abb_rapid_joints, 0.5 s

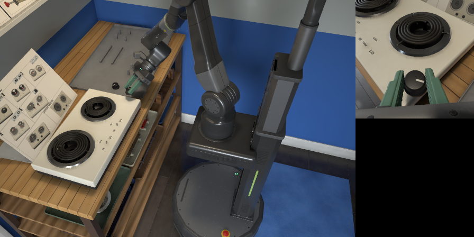R joints 24 30 106 71 55 56, 493 -25 132, 51 61 -60, 76 -65 -1, 30. Torso joints 487. Base. Camera 3 861 1016, 19 -65 -74, -96 -28 0
MoveAbsJ [24.4,29.8,105.8,71.3,54.6,56.0], vmax, fine, tool0;
g_MoveTo 30.2;
Set_torso [487.3];
Set_base [0.0,0.0,0.0];

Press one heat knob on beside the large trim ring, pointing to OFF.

MoveAbsJ [14.1,32.5,101.2,64.9,62.6,54.6], vmax, fine, tool0;
g_MoveTo 0.3;
Set_base [0.1,0.0,0.0];
